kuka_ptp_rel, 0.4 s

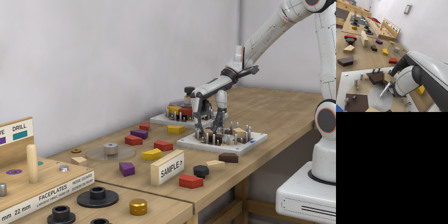R joints 27 8 119 32 78 -124, 502 -14 50, -7 27 -96, 64 75 16, 12, tips 21 42 176, 22 88 178, 9 64 89, -15 61 79, -31 60 72. Torso joints 398. Base. Camera -291 1505 503, 52 -83 -22, -85 -53 -1

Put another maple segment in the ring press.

PTP_REL {A1 -0.13, A2 0.51, A3 0.18, A4 0.52, A5 -0.61, A6 -0.33}
GRIP(0.0)
SET_thumb({thumb_x 0.3, thumb_y -1.5, thumb_z 0.3})
SET_index({index_x -0.1, index_y 1.0, index_z 0.9})
